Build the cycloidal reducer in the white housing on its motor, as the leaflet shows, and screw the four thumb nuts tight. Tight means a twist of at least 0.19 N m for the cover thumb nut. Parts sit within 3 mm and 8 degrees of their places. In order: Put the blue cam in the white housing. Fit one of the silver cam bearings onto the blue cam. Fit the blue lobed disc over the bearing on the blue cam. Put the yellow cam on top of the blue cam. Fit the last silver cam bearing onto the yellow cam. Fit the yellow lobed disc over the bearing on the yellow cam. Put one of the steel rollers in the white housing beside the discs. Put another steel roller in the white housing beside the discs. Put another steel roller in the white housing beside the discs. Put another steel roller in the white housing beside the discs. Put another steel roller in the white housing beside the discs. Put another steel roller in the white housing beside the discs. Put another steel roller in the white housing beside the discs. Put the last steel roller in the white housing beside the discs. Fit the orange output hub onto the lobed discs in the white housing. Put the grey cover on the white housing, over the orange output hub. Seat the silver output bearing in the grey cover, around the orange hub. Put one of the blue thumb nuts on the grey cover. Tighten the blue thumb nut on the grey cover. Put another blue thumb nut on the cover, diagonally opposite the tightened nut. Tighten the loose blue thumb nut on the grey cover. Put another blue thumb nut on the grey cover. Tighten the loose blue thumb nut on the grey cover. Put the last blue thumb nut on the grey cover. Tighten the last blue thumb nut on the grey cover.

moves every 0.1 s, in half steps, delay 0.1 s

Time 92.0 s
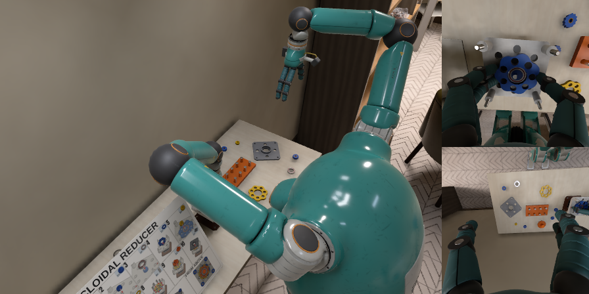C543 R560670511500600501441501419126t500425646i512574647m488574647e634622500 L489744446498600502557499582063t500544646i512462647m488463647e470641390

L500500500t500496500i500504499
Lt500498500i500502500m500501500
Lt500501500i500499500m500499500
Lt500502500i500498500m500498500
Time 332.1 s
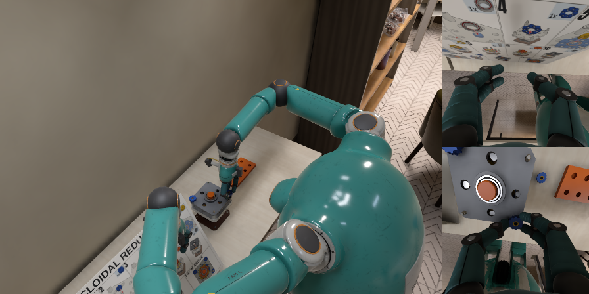C543 R503737451500600501540499592016t500482645i512515647m488515647e550677508 L467714374501600501559499581039t500529645i512473647m488473647e478643302

R500498500500480500500t500498500i500502500m500502500
R500498500500462500500t500497500i500503500m500503500
R500500500500434500500t500496500i500504500m500504500
R502500499500406500500t500495500i500506500m500507500
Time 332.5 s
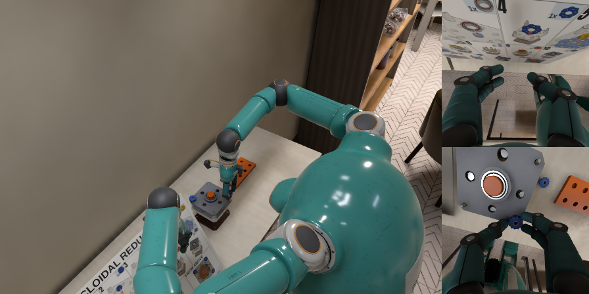C543 R503737451500600501511499599022t500479646i512518647m488518647e550676508 L467714374501600501559499581039t500529645i512473647m488473647e478643302

R502500499500394500500t500497500m500505500
R500500500498390501500e501492502
R500500500498390501500
R501500502500392500500
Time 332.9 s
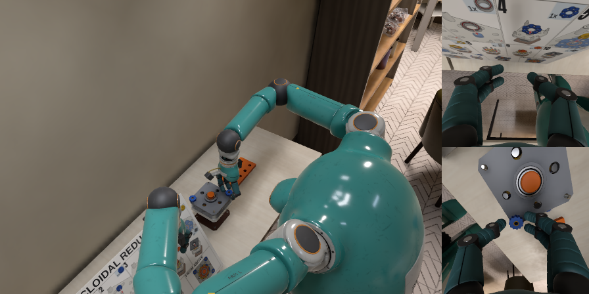C543 R504737450500600501435499576030t500476646i512523647m488523647e550675508 L467714374501600501559499581039t500529645i512473647m488473647e478643302

R501500502500392500500
R500500500500390500500e500492500
R500500500500390500500
R498500501500392500500
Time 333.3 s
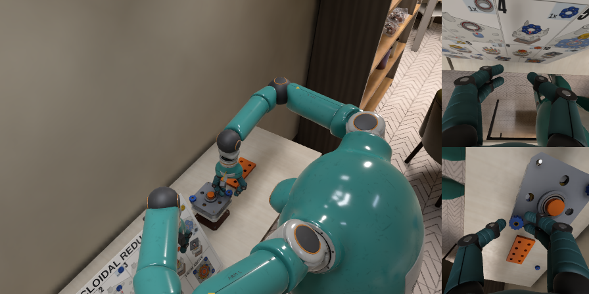C543 R504737451500600501400500504030t500476646i512523647m488523647e550674508 L467714374501600501559499581039t500529645i512473647m488473647e478643302

R501502502500392500500
R501500502498390501500
R500500500498390501500e501492502
R498500501500392500500
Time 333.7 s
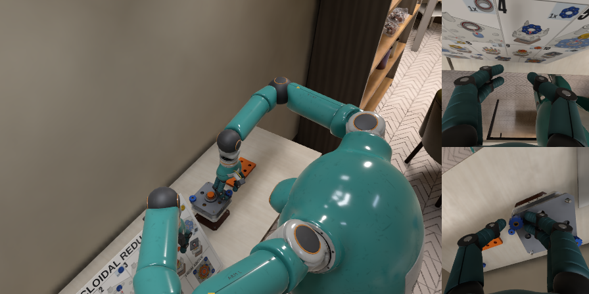C543 R504737451500600501429500430030t500476646i512523647m488523647e551674508 L467714374501600501559499581039t500529645i512473647m488473647e478643302

R498498501500392500500
R500500500500390500500
R500500500500390500500
R500500500500392500500e499492498
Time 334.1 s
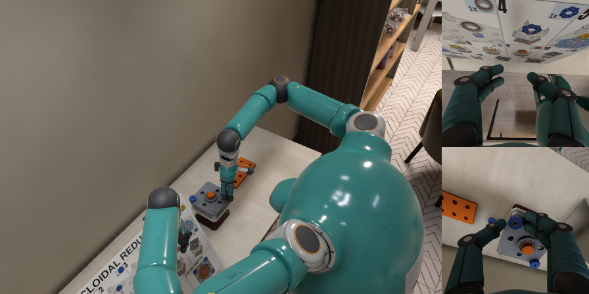C543 R504737451500600501503501400030t500476646i512523647m488523647e550674508 L467714374501600501559499581039t500529645i512473647m488473647e478643302

R500500500500392500500
R500500500500390500500
R499500498500390500500
R497500499498392501500
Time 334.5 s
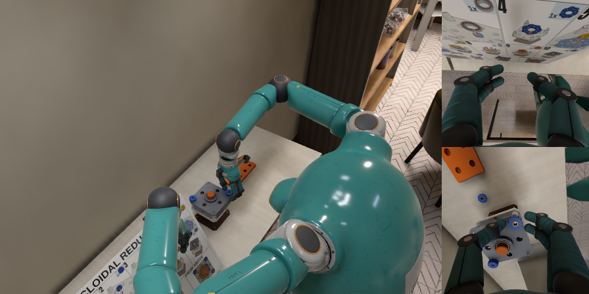C543 R503737451500600501575501434030t500476646i512523647m488523647e550673508 L467714374501600501559499581039t500529645i512473647m488473647e478643302

R498500501498392501500e500492500
R500500500500390500500
R500498500501390502500
R501500497500390500500
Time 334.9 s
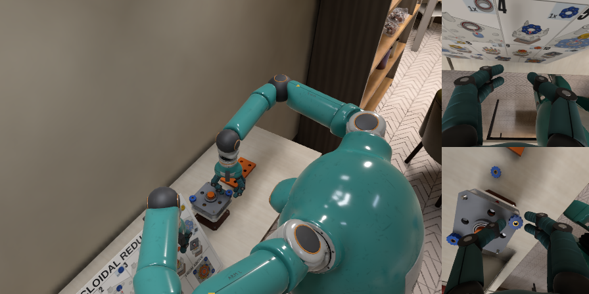C543 R503737451500600501599500510030t500476646i512523647m488523647e550672507 L467714374501600501559499581039t500529645i512473647m488473647e478643302

R502500499500390500500
R500500500498398501500e500494500
R500500500498438501500
R500500500500478500500
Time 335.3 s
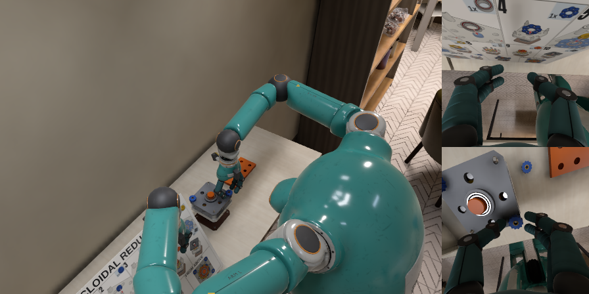C543 R503737451500600501571500571030t500476646i512523647m488523647e550671508 L467714374501600501559499581039t500529645i512473647m488473647e478643302

hold
hold
R500500500500502500500t500505500i500494500m500495500
R500502500500504500500t500506500m500494500
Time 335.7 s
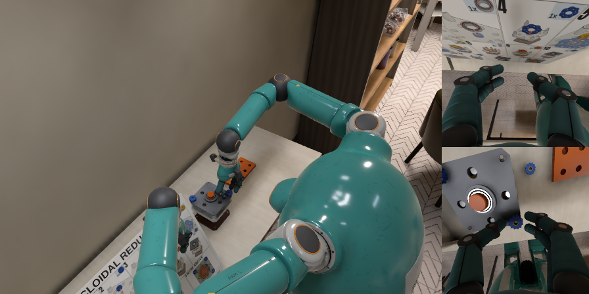C543 R503737451500600501570499572029t500476646i512522647m488522647e550671507 L467714374501600501559499581039t500529645i512473647m488473647e478643302

R500502500500504500500t500506500i500493500m500494500
R500500500500506500500t500506499i500493499m500494499
R500500500500510500500t500501499i500493499m500494499
R500500500500518500500i500498499m500494499
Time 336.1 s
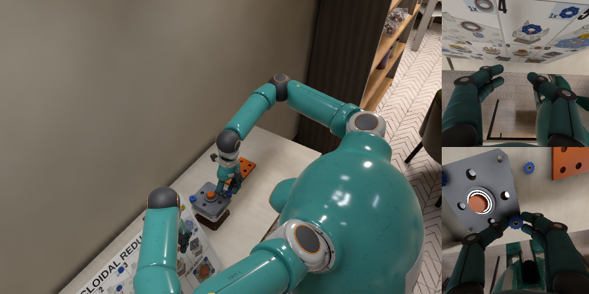C543 R503737451500600501573499568018t500481646i512516647m488516647e550671507 L467714374501600501559499581039t500529645i512473647m488473647e478643302

R500500500500542500500t500504499i500496499m500498499
R500500500500568500500t500510497i500494497m500496498
R498500501500588500500t500514496i500491497m500493497
R500500500500598500500m500492497
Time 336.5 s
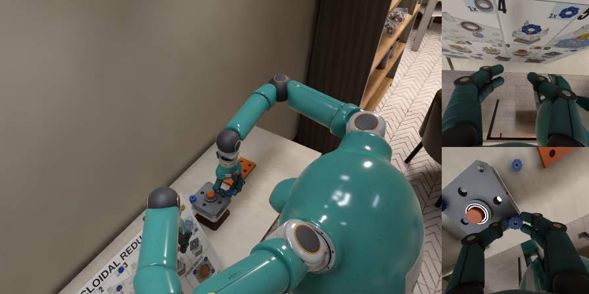C543 R503737451500600501596500528016t500482646i512515647m488515647e550672508 L467714374501600501559499581039t500529645i512473647m488473647e478643302

R500498500500604500500i500491497
R500498500502606499500t500511496
R500500500502606499500e499496498
R502498499500604500500
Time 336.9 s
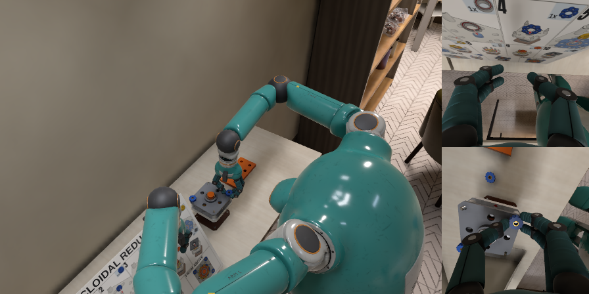C543 R503737451500600501592501460016t500482646i512515647m488515646e550673508 L467714374501600501559499581039t500529645i512473647m488473647e478643302

R503498501500604500500
R502500499500604500500
R502498499500606500500
R502498499500606500500e501498502
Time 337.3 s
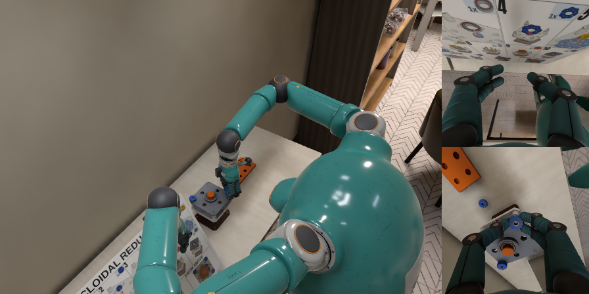C543 R503737451500600501537502407016t500482646i512515647m488515646e550673508 L467714374501600501559499581039t500529645i512473647m488473647e478643302

R502500499500604500500
R502498499500604500500
R502498499500606500500
R502498499500606500500
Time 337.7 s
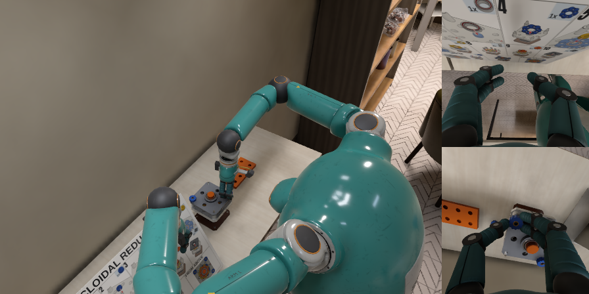C543 R504737451500600502451501413016t500482646i512515647m488515646e551674508 L467714374501600501559499581039t500529645i512473647m488473647e478643302

R501498497500604500500e500498500
R501498497500604500500
R501498497500604500500
R499498498500606500500
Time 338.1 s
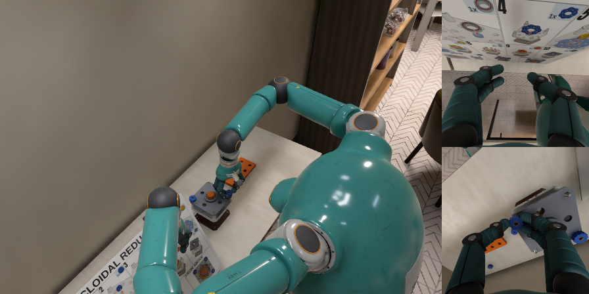C543 R504737451500600502404500473016t500482646i512515647m488515647e550674508 L467714374501600501559499581039t500529645i512473647m488473647e478643302

R499498498500606500500
R499498498500604500500
R499498498500604500500e500498500
R499498498500606500500
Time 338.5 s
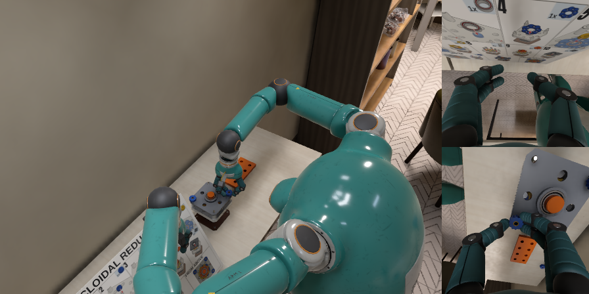C543 R504737451500600501413500549016t500482646i512515647m488515647e550675508 L467714374501600501559499581039t500529645i512473647m488473647e478643302

R499498498500606500500
R499498498500604500500
R499498498501604502500
R500498500501606502500
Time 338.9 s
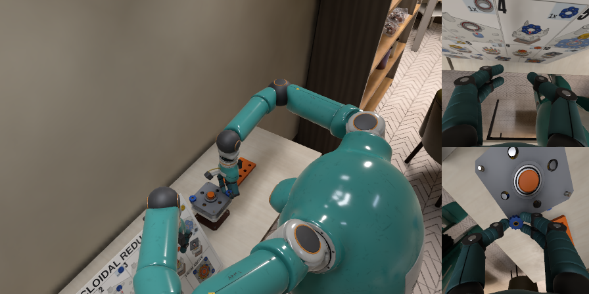C543 R504737450500600501474499597016t500482646i512515647m488515647e550677508 L467714374501600501559499581039t500529645i512473647m488473647e478643302

R500498500500606500500e498500501
R498498501499598498500
R498498501500560500500
R500498500500522500500t500510496i500492497m500493498
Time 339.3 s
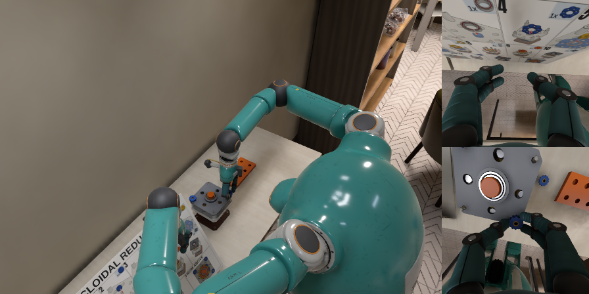C543 R503737450500600501538499593016t500482646i512515647m488515647e550677508 L467714374501600501559499581039t500529645i512473647m488473647e478644302

Rt500508497i500494498m500495498
hold
Rt500506498i500495499m500496499
R500498500500498500500t500502499i500498499m500498499
R500498500500494500500t500499500i500501500m500501500
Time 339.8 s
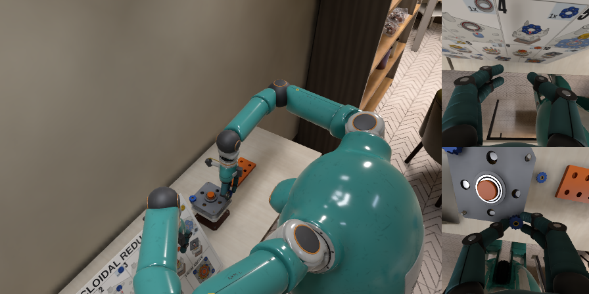C543 R503737450500600501540499592016t500482646i512516647m488516647e550677508 L467714374501600501559499581039t500529645i512473647m488473647e478643302

R500498500500482500500t500498500i500502500m500502500
R500498500500464500500t500497500i500503500m500503500
R500500500500432500500t500496500i500504500m500504500
R502500499500406500500t500495500i500506500m500505500
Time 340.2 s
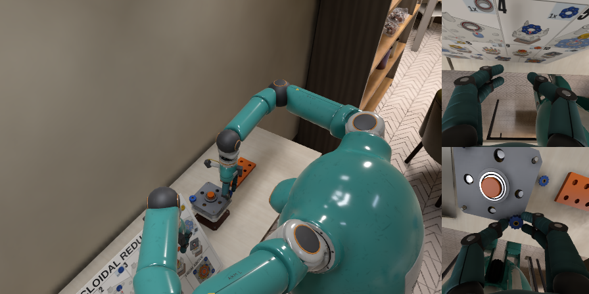C543 R503737450500600501519499598022t500479646i512518647m488518647e550677508 L467714374501600501559499581039t500529645i512473647m488473647e478643302

R502500499500394500500t500497500i500505500e500490500
R501500502500392500500i500503499
R501500502500392500500
R500502500500392500500
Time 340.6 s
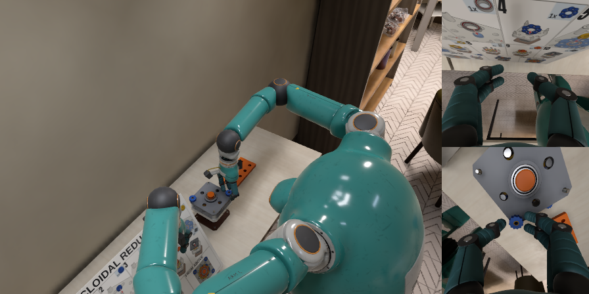C543 R504737451500600501444499583030t500476646i512523647m488523647e550676508 L467714374501600501559499581039t500529645i512473647m488473647e478643302

R500500500500390500500
R500500500498390501500e501490502
R501500502498392501500
R501500502500392500500
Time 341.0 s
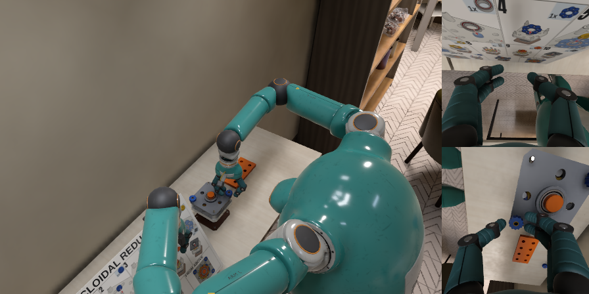C543 R504737451500600501401500515030t500476646i512523647m488523647e550674508 L467714374501600501559499581039t500529645i512473647m488473647e478643302

R500500500500392500500
R498500501500392500500
R498500501500392500500e500492500
R500500500500392500500
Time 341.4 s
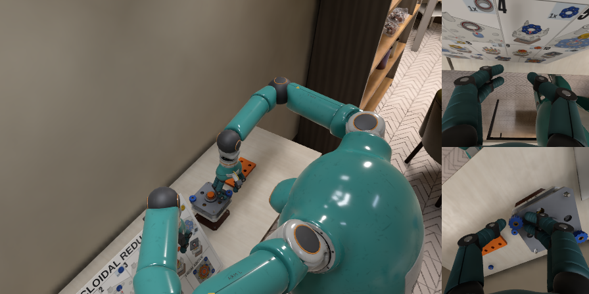C543 R504737451500600501421501439030t500476646i512523647m488523647e550674508 L467714374501600501559499581039t500529645i512473647m488473647e478643302

R500498500500392500500
R500500500500390500500
R498500501500390500500
R500500500500392500500e500492500
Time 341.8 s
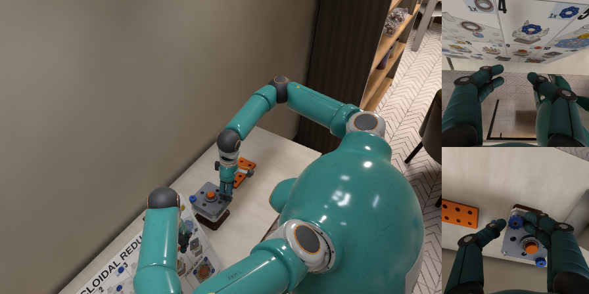C543 R503737451500600501491501400030t500476646i512523647m488523647e550674508 L467714374501600501559499581039t500529645i512473647m488473647e478643302

R500500500500392500500
R500500500500392500500
R499500498500392500500
R499500498500398500500
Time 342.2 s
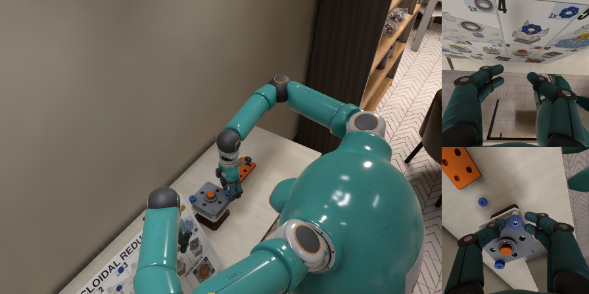C543 R503737451500600501566501425030t500476646i512523647m488523647e550673508 L467714374501600501559499581039t500529645i512473647m488473647e478643302

R500500500500436500500
R500500500500478500500
hold
hold
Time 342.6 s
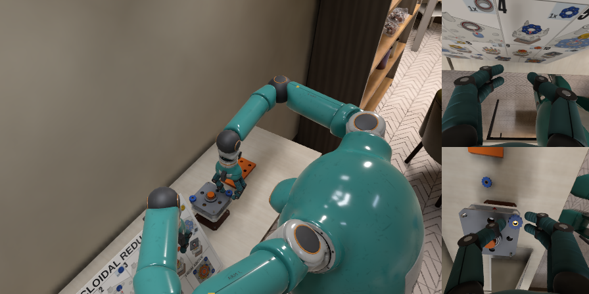C543 R503737451500600501590501456030t500476646i512523647m488523647e550673507 L467714374501600501559499581039t500529645i512473647m488473647e478643302

Rt500506500i500495500m500494500
R500500500500502500500
R500500500500504500500t500506500i500495500m500494500
R500500500500506500500t500506500i500495500m500494500
R500500500500510500500t500501499i500495500m500494499e500494500
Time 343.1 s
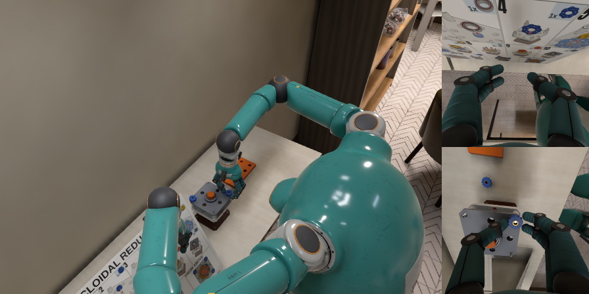C543 R503737451500600501589501454020t500480646i512519647m488517647e550673507 L467714374501600501559499581039t500529645i512473647m488473647e478643302

R500500500500518500500i500495500m500494499e500494500
R501500502500542500500t500509497i500496499m500495498
R501500502500568500500t500523490i500487494m500486494
R501500502500588500500t500534482i500479489m500477489
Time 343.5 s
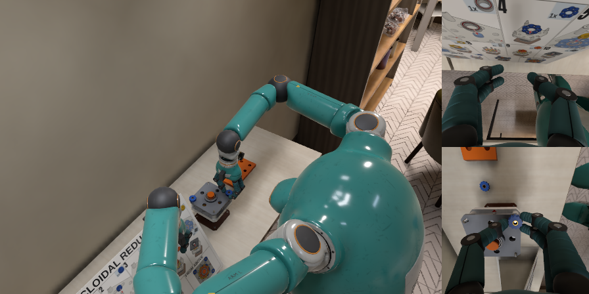C543 R503737451500600501580501440017t500480646i512516647m488514647e550672507 L467714374501600501559499581039t500529645i512473647m488473647e478643302

R502500499500598500500t500535480i500476488m500474487
R502498499500600500500
R502498499500600500500i500476488e500496500
R503498498500602500500
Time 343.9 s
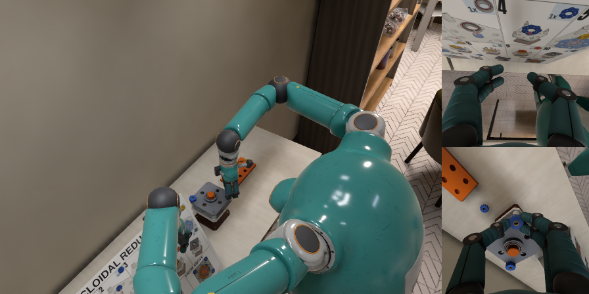C543 R503737451500600501513501401013t500484645i512515646m488514646e550673508 L467714374501600501559499581039t500529645i512473647m488473647e478643302

R502498496500602500500
R501498497500602500500
R501498497500602500500
R501498497500602500500
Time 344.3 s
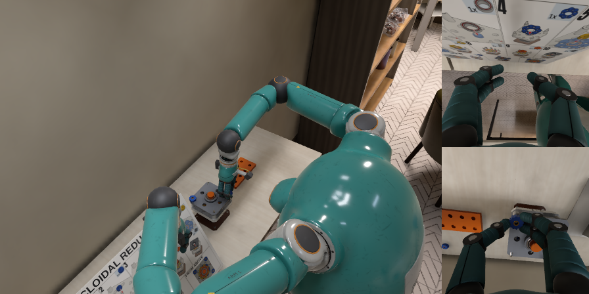C543 R503737451500600502448501415013t500484645i512515646m488514646e550674508 L467714374501600501559499581039t500529645i512473647m488473647e478643302

R501498497500598500500e500498500
R500498496500580500500
R500498496500560500500
R499498498498550501500
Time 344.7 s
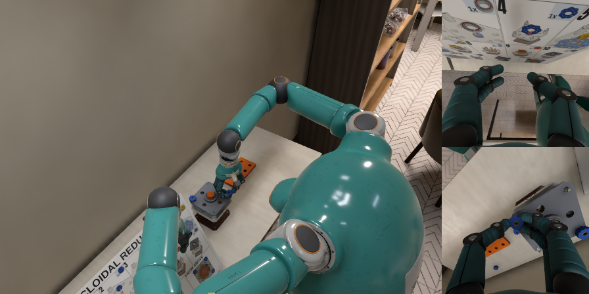C543 R504737451500600502404500473013t500484645i512515646m488514646e550674508 L467714374501600501559499581039t500529645i512473647m488473647e478643302

R499498498498548501500
R498498497500548500500
R498498497500548500500
R498498497500548500500
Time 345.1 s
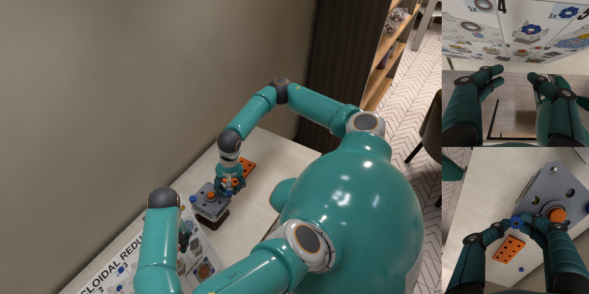C543 R504737451500600501400500505013t500484645i512515646m488514646e551675508 L467714374501600501559499581039t500529645i512473647m488473647e478643302

R499498498500548500500
R499498498500548500500
R499498498500548500500
R498498497500550500500e497494499
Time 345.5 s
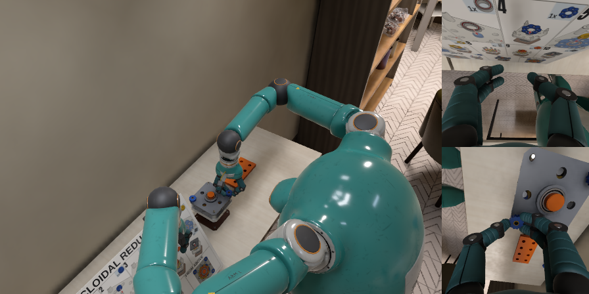C543 R504737451500600501410499543013t500484645i512515646m488514646e551676508 L467714374501600501559499581039t500529645i512473647m488473647e478643302

R497498499500548500500
R497498499500536500500
R497498499500524500500
R497498499500518500500
